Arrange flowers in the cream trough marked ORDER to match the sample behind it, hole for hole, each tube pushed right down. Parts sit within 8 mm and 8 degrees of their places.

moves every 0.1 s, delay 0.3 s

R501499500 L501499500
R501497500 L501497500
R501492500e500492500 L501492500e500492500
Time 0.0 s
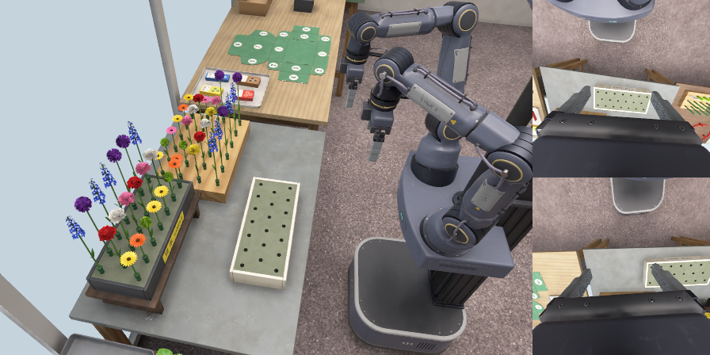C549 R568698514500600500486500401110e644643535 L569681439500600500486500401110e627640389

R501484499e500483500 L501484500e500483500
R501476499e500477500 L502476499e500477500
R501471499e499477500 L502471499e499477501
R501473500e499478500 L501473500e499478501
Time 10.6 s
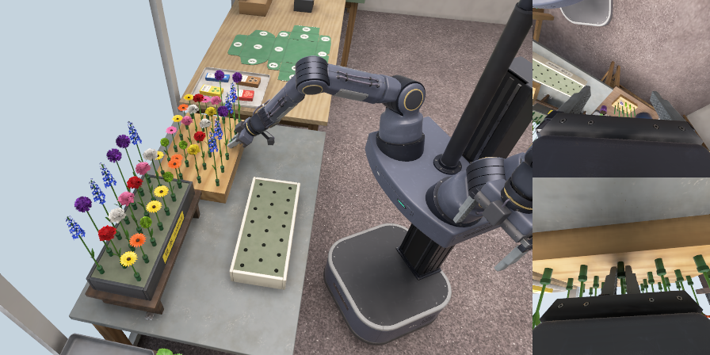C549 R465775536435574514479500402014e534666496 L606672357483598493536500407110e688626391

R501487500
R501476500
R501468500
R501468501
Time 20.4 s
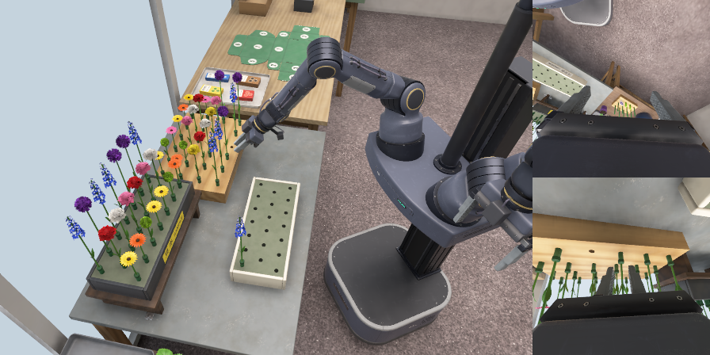C549 R472763519434575496506500400025e541652495 L606672357483598493536500407110e688626391

R500500500
hold
hold
R501499501
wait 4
R501500499
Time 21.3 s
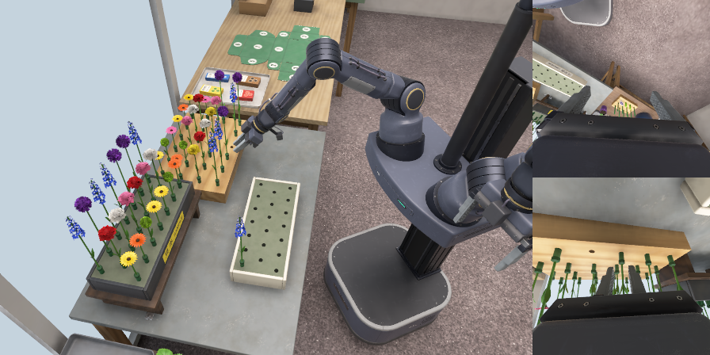C549 R472764519434575496506500400025e540653495 L606672357483598493536500407110e688626391

hold
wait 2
R493508500
R485517498
R479524498e486528496
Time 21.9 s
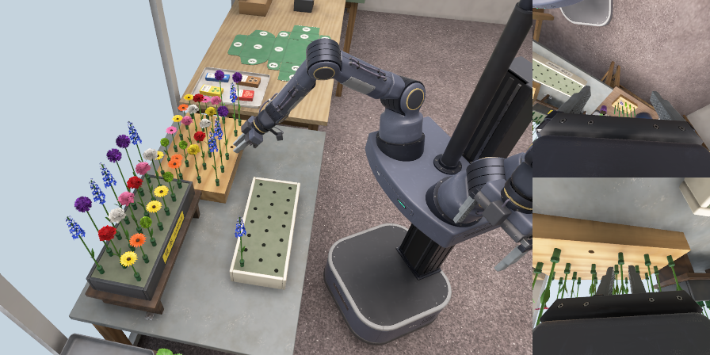C549 R472764519434575496506500400025e540653495 L606672357483598493536500407110e688626391

R480524498500500501490e487528497
R485518499e490522500
R491510500e495512502
R496503500e498505501
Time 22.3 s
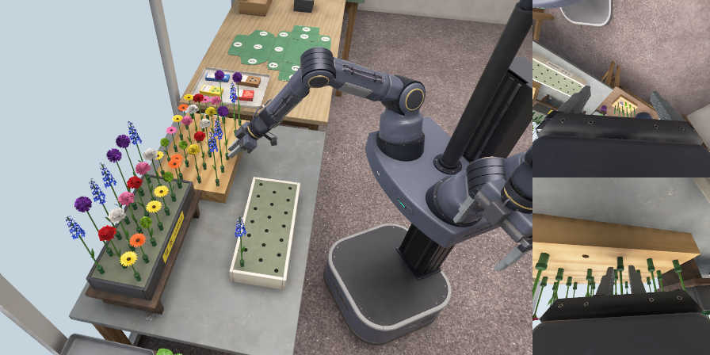C549 R465771518434575496506500400025e537659495 L606672357483598493536500407110e688626391

Re499502500
hold
hold
hold
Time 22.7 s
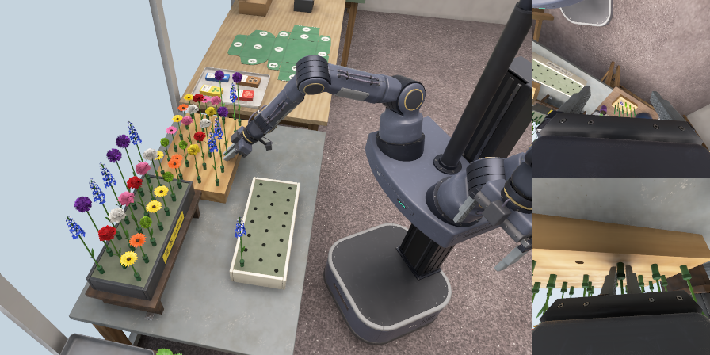C549 R461775518433574496506500400015e534666495 L606672357483598493536500407110e688626391

hold
R501499500500500500497
hold
hold
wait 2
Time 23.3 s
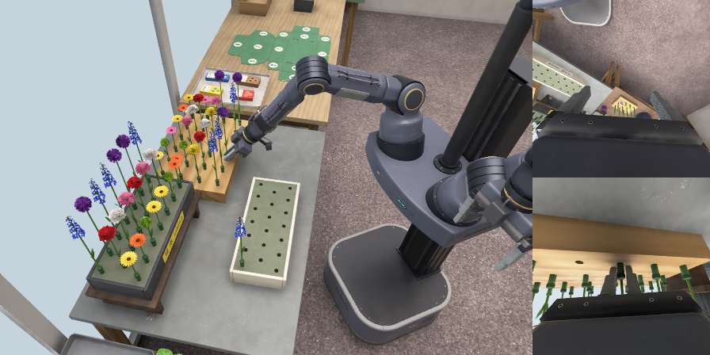C549 R461775518433574496506500400015e534666495 L606672357483598493536500407110e688626391

hold
R501495500
R501486500
R501476501
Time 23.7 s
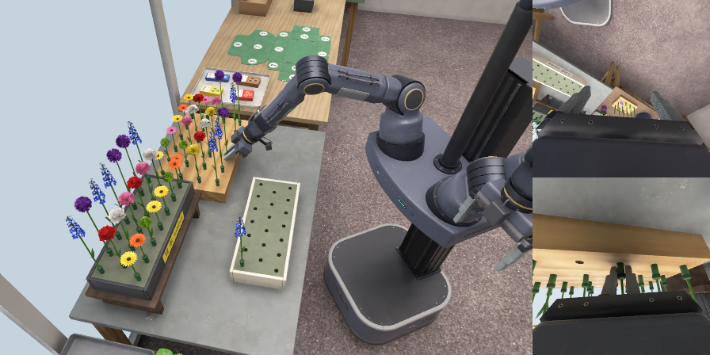C549 R462775518433574496506500400013e534665495 L606672357483598493536500407110e688626391

R500468501
R500469501e512473510
R500475500e510480508
R501485500e507488505
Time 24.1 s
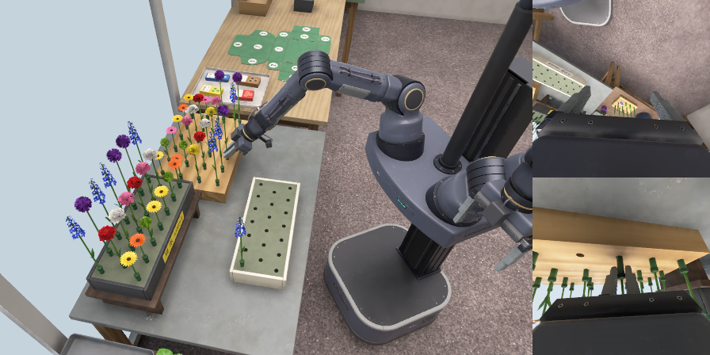C549 R462770518433574496506500400013e536661496 L606672357483598493536500407110e688626391

Re503494503
R501498501
hold
hold
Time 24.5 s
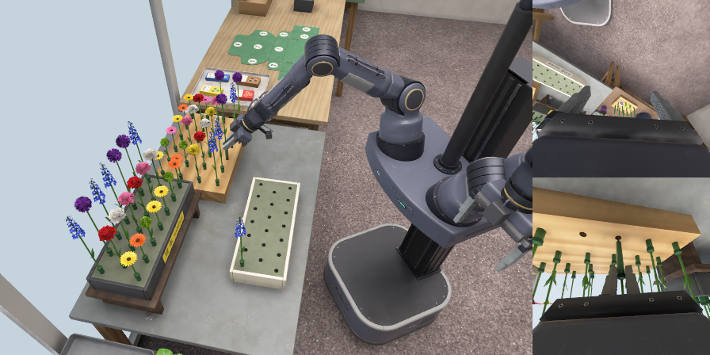C549 R461760518433574496506500400013e540652500 L606672357483598493536500407110e688626391

R502492499
R504485496
R512479484500498500500
R520479471500497500500e519479484
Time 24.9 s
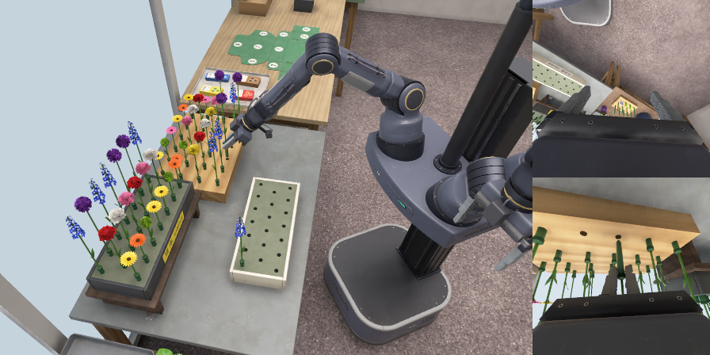C549 R461760518433574496506500400013e540652500 L606672357483598493536500407110e688626391

R523483458499495500500e521482472
R523489449500494500500
R519494445500494500500
R514497444500495500500
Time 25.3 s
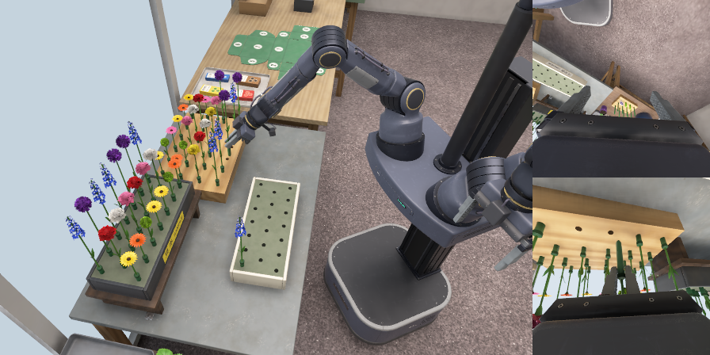C549 R467752510433574494509500400013e547643495 L606672357483598493536500407110e688626391

R511498442500495500500
R509498441500495500500
R507498441500495500500
R507499442500495500500e515505472
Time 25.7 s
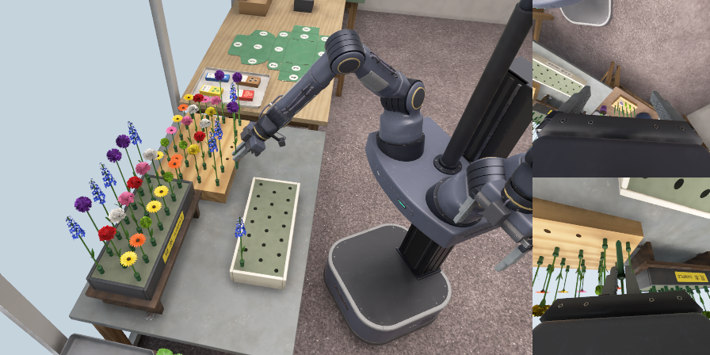C549 R473750490434574489516500401013e553641484 L606672357483598493536500407110e688626391

R507499441499495500500e515507472
R508500442499495500500
R508500444500496500500
R508501443500496500500
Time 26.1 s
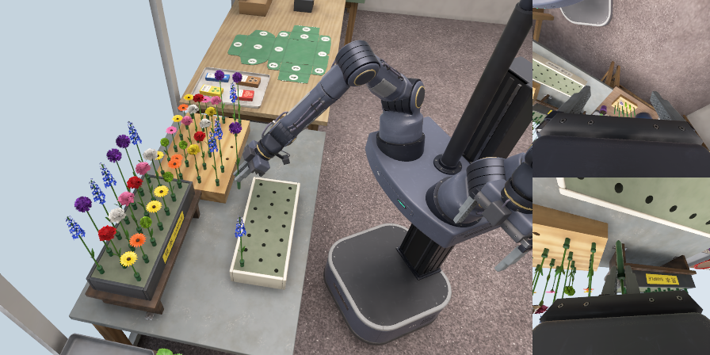C549 R476749466435574485523500403013e560642471 L606672357483598493536500407110e688626391

R509502441500496500500
R509504443500496500500
R508507447499497500500
R507512453499497500500
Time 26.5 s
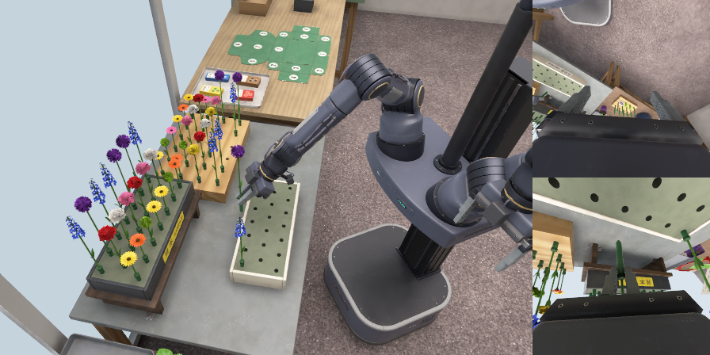C549 R479750442436574481529500404013e565645462 L606672356483598493536500407110e688626391

R505514470
R503514486
R501508498
hold
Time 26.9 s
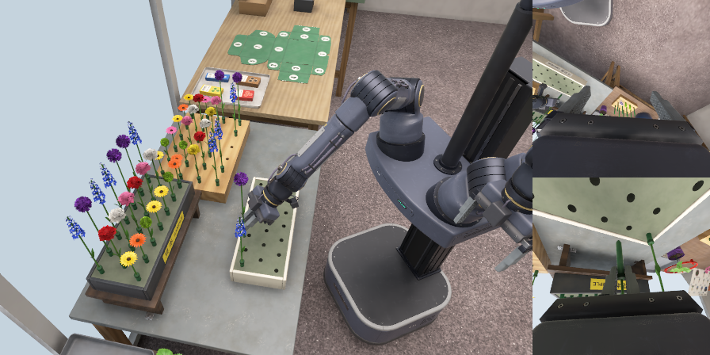C549 R481753419437575478533500406013e568652453 L606672356483598493536500407110e688626391

hold
hold
hold
hold
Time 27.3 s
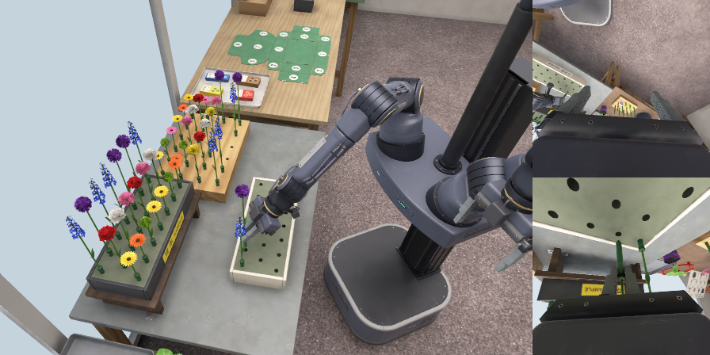C549 R482757415437574477534500406013e568656450 L606672356483598493536500407110e688626391

R500499502
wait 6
R501502501499500500500
R502506501
R502515501499500499500
R501521501
R500526501
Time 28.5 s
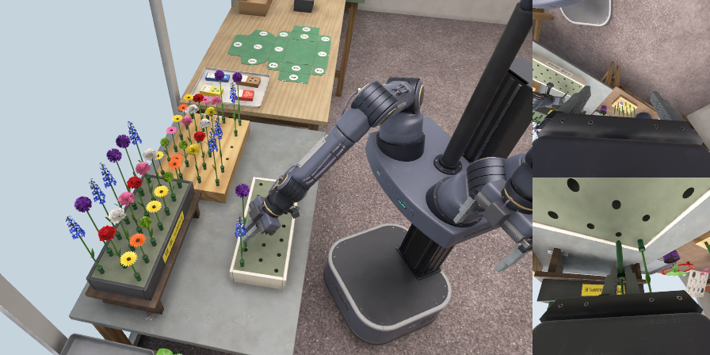C549 R482758416437574477534499406013e568657450 L606672356483598493536500407110e688626391

R500526501
R500523501
R501519501
R501512501
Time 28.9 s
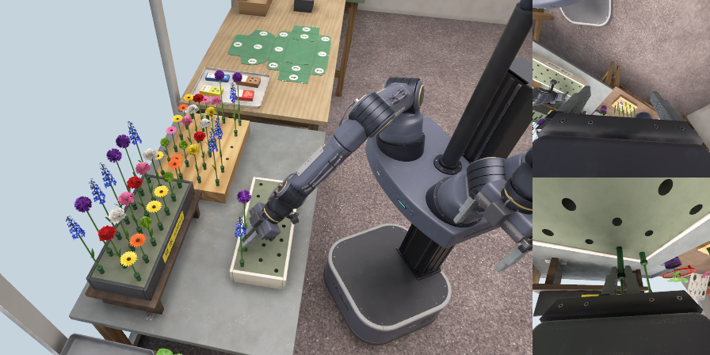C549 R482767416438575476534498406013e567663447 L606672356483598493536500407110e688626391

R501506501500500500513
hold
hold
hold
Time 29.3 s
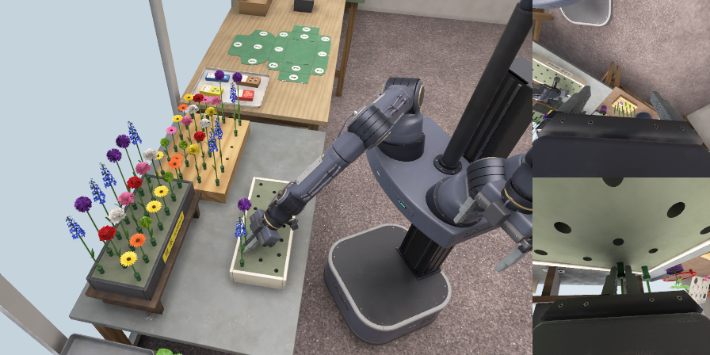C549 R482774415438575476534498406013e567670444 L606672356483598493536500407110e688626391

hold
R500499501
hold
hold
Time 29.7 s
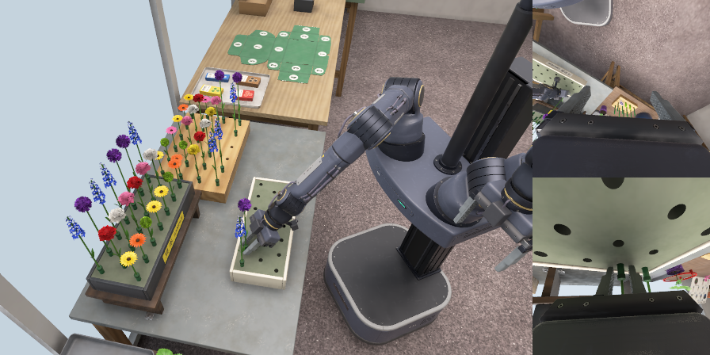C549 R482775416438575476534498406026e567671444 L606672356483598493536500407110e688626391

hold
R505494503
R510487505
R519476508
R525469512
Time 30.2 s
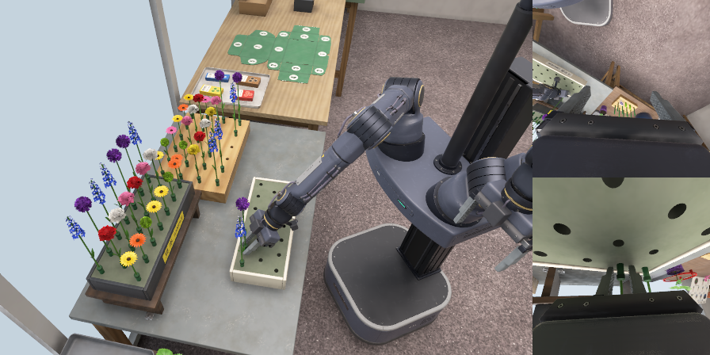C549 R482775416438575476534498406026e567671444 L606672356483598493536500407110e688626391

R524469518
R516474526501501499500
R503484538501502498500
R492491548501503497500
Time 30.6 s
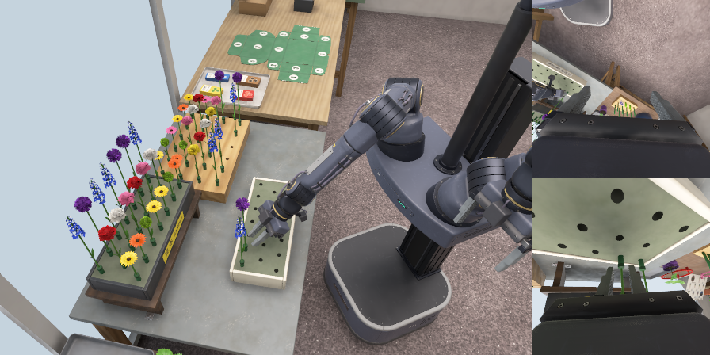C549 R491765419438575476534498406026e574662444 L607672356483598493536500407110e688626391

R485497555501504496500e473485528
R483498557502504497500e472488530
R484500556501503498500e473492529
R484500557500503499500
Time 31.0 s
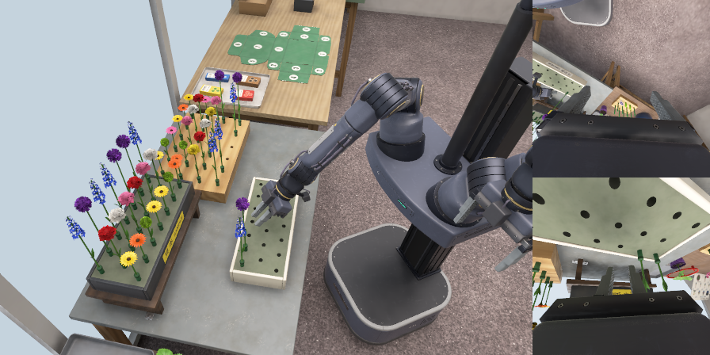C549 R491759435440577479531499405026e573651451 L606672356483598493536500407110e688626391

R483500558500503500500
R483500557501503500500
R484500556500503501500
R484500557500503502500
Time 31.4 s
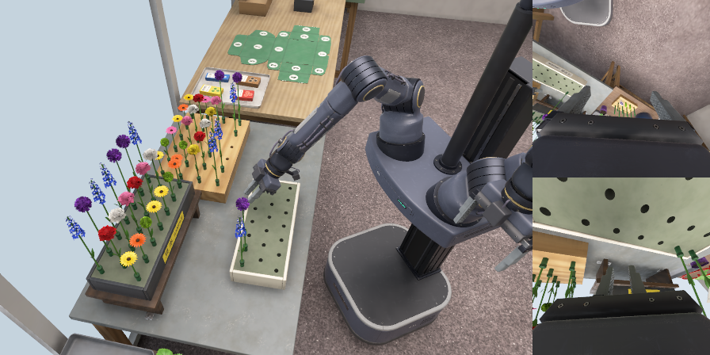C549 R484759458441579483527499404026e562647463 L606672356482598493536500407110e688626391

R484501557500503503500e480506525
R484502555500503503500e481508523
R484504552499503503500e481512522
R483507547499503504500e481515520
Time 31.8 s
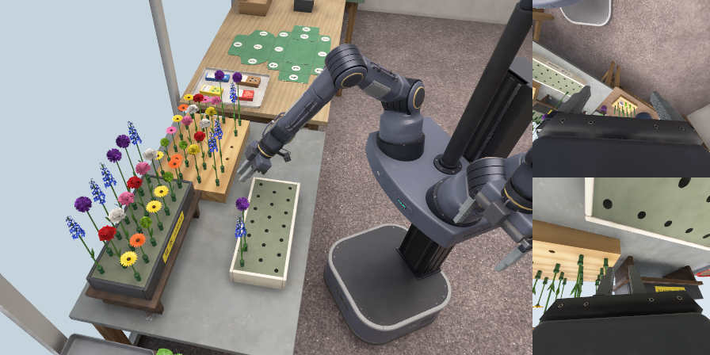C549 R477759481439578485523500403026e553646476 L606672357483598493536500407110e688626391

R485509531e484516513
R489509515e489513506
R494505504e494508501
Re498503500
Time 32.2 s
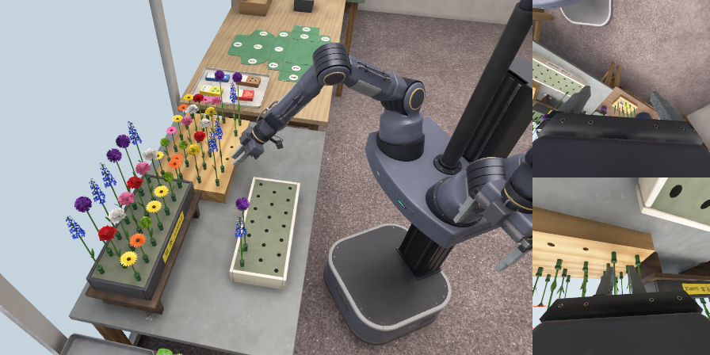C549 R471762501435575487519500402026e545651486 L606672357483598493536500407110e688627391

hold
hold
hold
R501500500
hold
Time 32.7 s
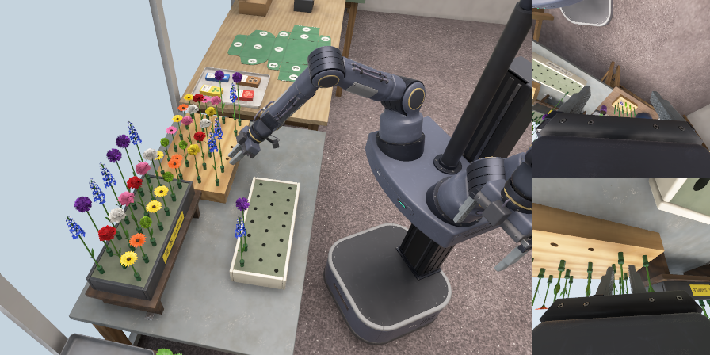C549 R468764503434574487519500402026e542654488 L606672357483598493536500407110e688626391

R501500499
hold
hold
R501499501
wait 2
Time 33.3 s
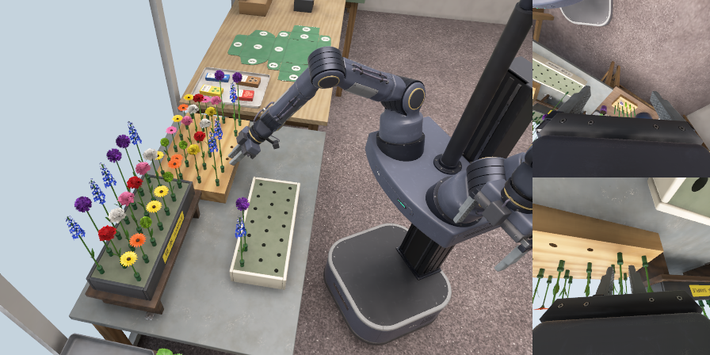C549 R468764503435574487519500402026e542654487 L606672357483598493536500407110e688626391

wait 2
R493508500
R485517499
R479524498
R479523497500500501490
R485517498
R492509498
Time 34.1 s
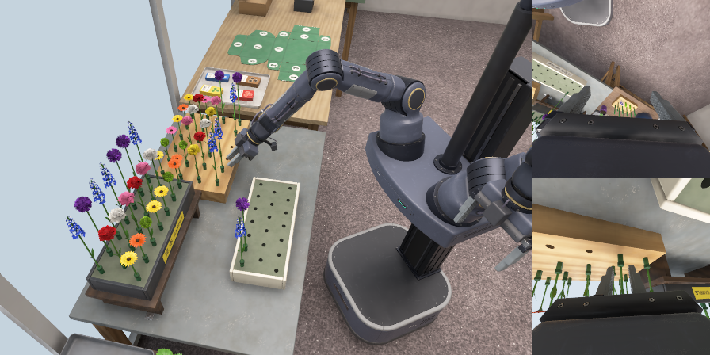C549 R465767503435574487519500402026e540658488 L606672357483598493536500407110e688626391

R497503500
hold
hold
hold
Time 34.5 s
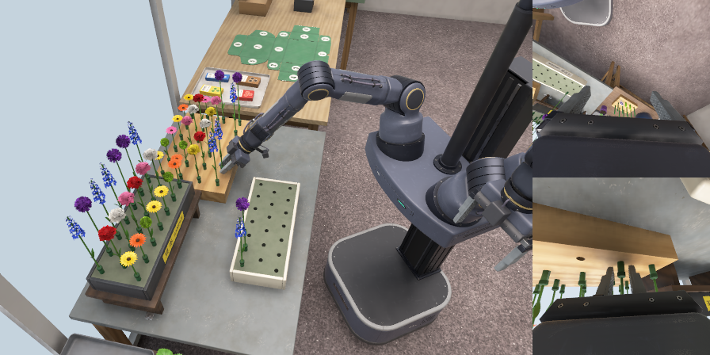C549 R458775502434574487519500402026e536666488 L606672357483598493536500407110e688626391

hold
hold
R500499501500500500497
hold
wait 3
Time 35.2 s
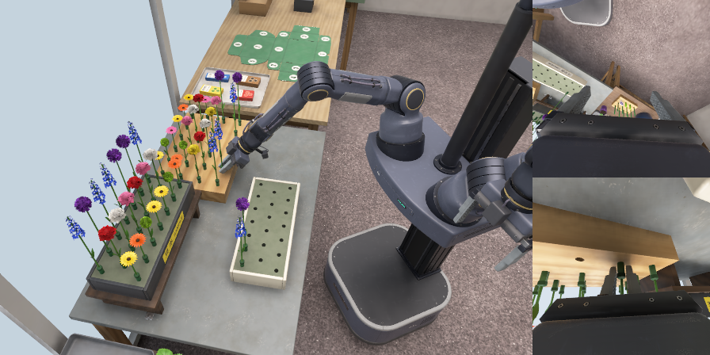C549 R458775502434574487519500402016e535666488 L606672357483598493536500407110e688626391

hold
R501495500
R501487500
R501476500
R501468500e510473510
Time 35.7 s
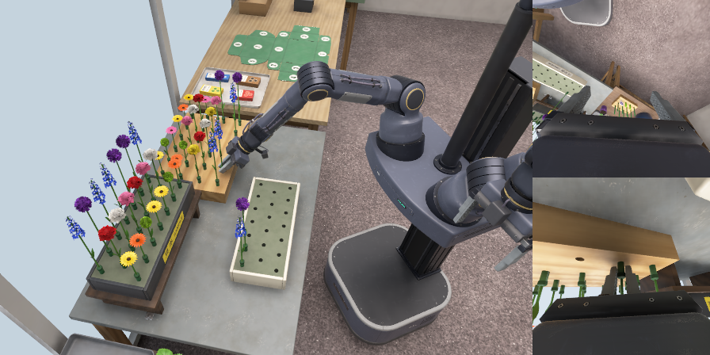C549 R458775502434574487519500402014e535666489 L606672357483598493536500407110e688626391

R501469501e510474510
R500475501e508480510
R501485501
R501493500
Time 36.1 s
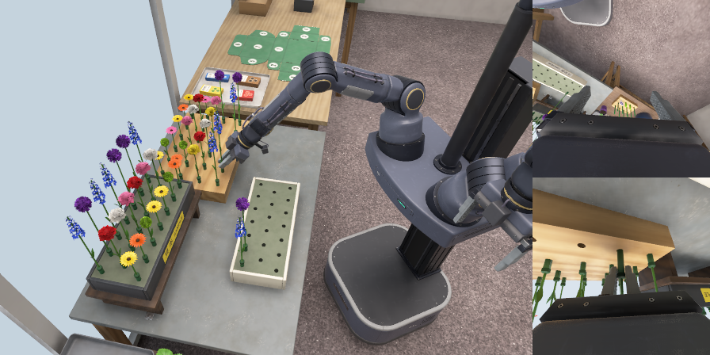C549 R458767502434574487519500402013e538659491 L606672357483598493536500407110e688626391

hold
hold
hold
R501493500
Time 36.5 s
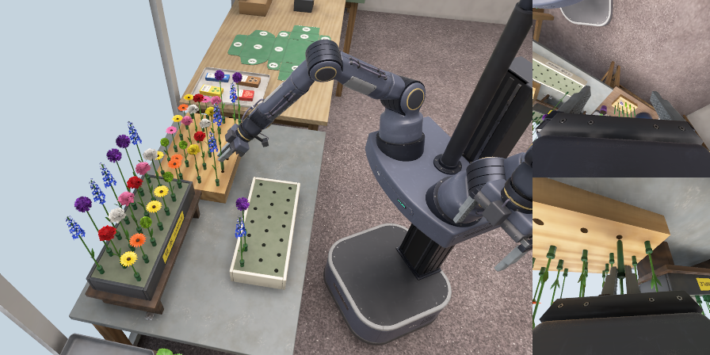C549 R458760502434574487519500402013e541653494 L606672357483598493536500407110e688626391

R503486497
R511479487
R519479475
R524483463e522483471
R524489453500499500500e524490462
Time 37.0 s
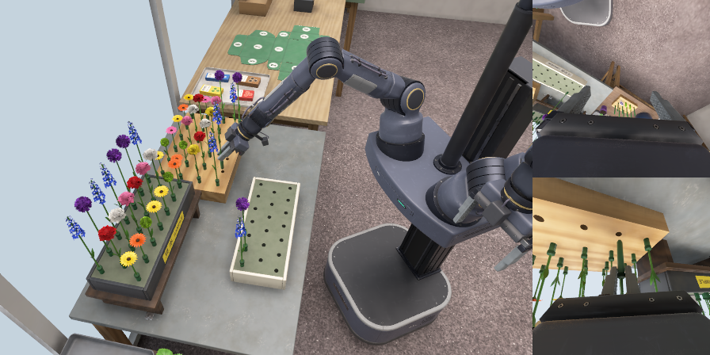C549 R458757501434574487519500402013e542651495 L606672357483598493536500407110e688626391

R522495449e523496459
R520497446500499500500e523500460
R519498445500499500500e524502461
R517499446500499500500e524504464
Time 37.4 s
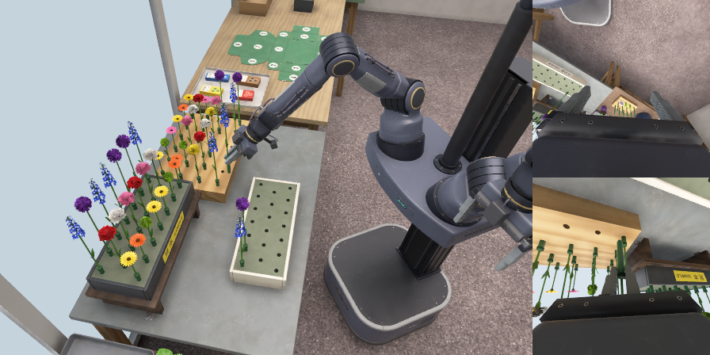C549 R467750487434574487519500402013e550644484 L606672357483598493536500407110e688626391

R517499445500499500500e524505467
R517500446e523506470
R518502445e523508471
R517503448e522511473
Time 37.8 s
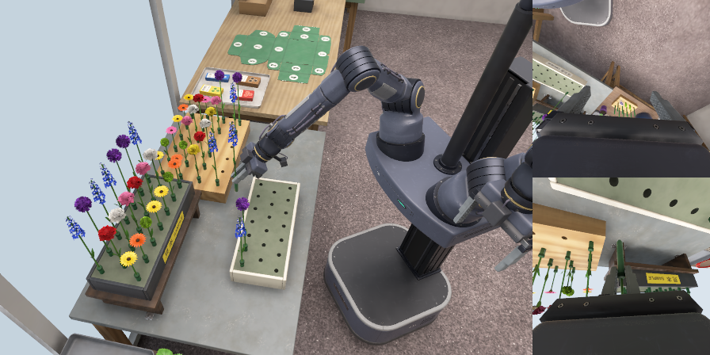C549 R474750465434574486521500402013e560644468 L606672356483598493536500407110e688626391

R516508452e519515474
R514512459e515518476
R509515474e509518481
R505514487e504515487
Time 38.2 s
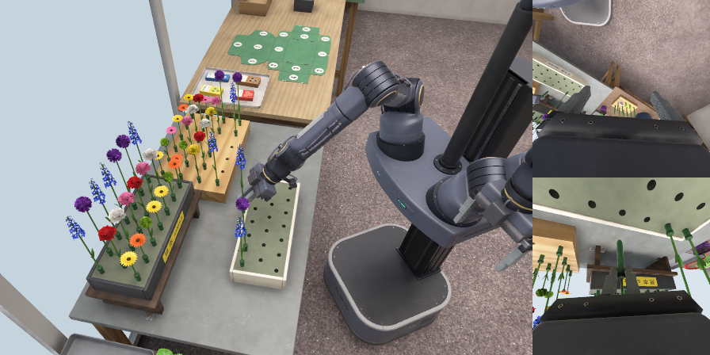C549 R481751442434574486521500402013e570647456 L606672356483598493536500407110e688626391

R501509499e500509494
Re499504498
hold
hold
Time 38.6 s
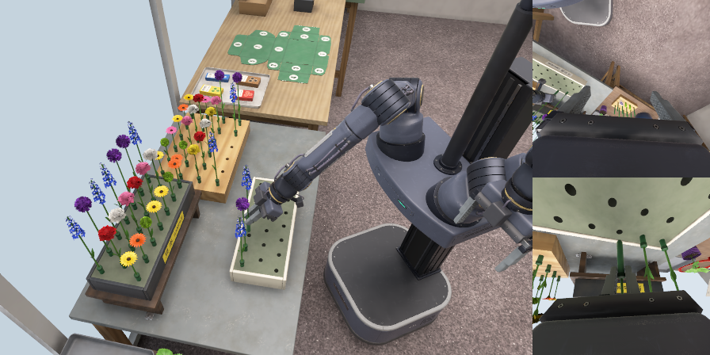C549 R485756430434574486521501402013e574654448 L606672356483598493536500407110e688626391

hold
hold
hold
hold
R500499502
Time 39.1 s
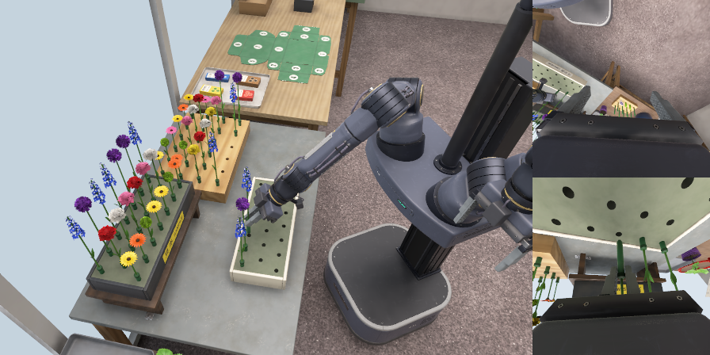C549 R485757430434574486521500402013e574655447 L606672356483598493536500407110e688626391

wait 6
R501502501500500499500
R502506500
R501513501
R501521501
R500525502
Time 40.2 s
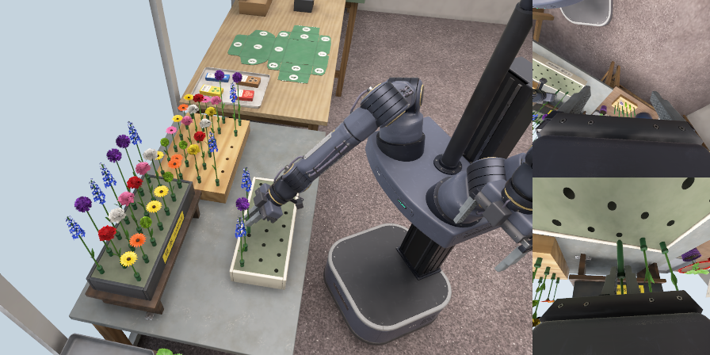C549 R485758430435575486521500402013e574655448 L606672356483598493536500407110e688626391

R501526501
R501524501
R501519501
R500512501
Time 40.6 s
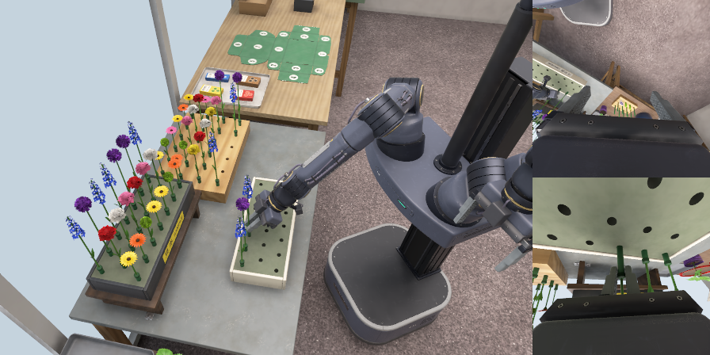C549 R485767430435575486521500402013e573661445 L606672356483598493536500407110e688626391

R500506501500499500513
hold
hold
hold
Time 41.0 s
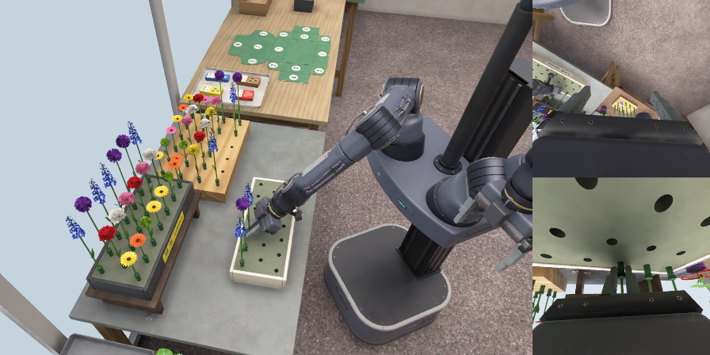C549 R485774430435575486521500402013e572669442 L606672356483598493536500407110e688626391

hold
hold
hold
hold
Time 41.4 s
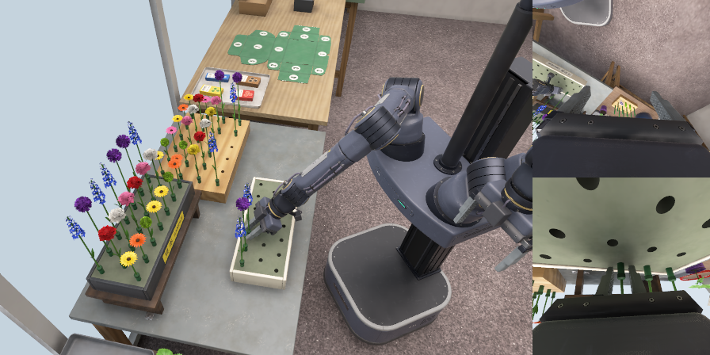C549 R485774430435575486522500402026e571669442 L606672356483598493536500407110e688626391

R505494502
R511487504
R521475505
R527468508
R524468513
R514475521500501499500
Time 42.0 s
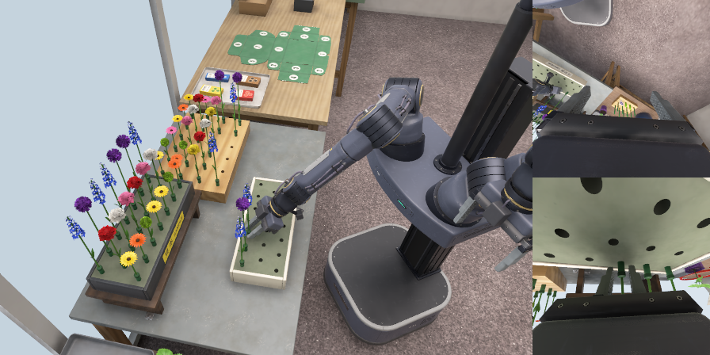C549 R487772430435575486522500402026e573667442 L606672356483598493536500407110e688626391

R498485533
R484493544
R475498551
R472499552500501500500e462495530
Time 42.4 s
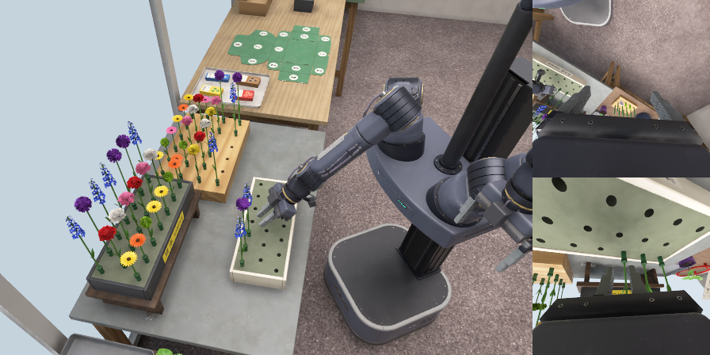C549 R496760435435575486522500402026e581654445 L607672356483598493536500407110e688626391

R471501554e462498532
R471501552500501500500e463499534
R470501553500501501500
R470502552
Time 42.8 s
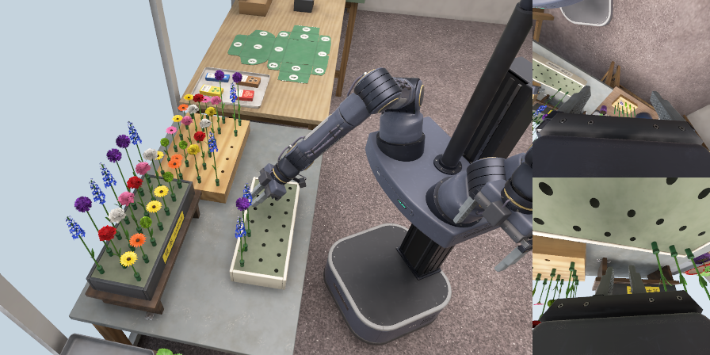C549 R487758454436575486521500402026e568649456 L606672356483598493536500407110e688626391

R471505548499501501500
R471506543
R477508527
R485509512
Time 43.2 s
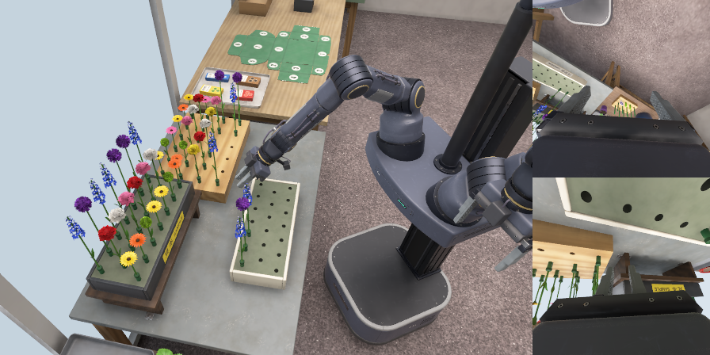C549 R475759475435575487520500402026e553649471 L606672356482598493536500407110e688626391

R494506503
hold
R500499500
hold
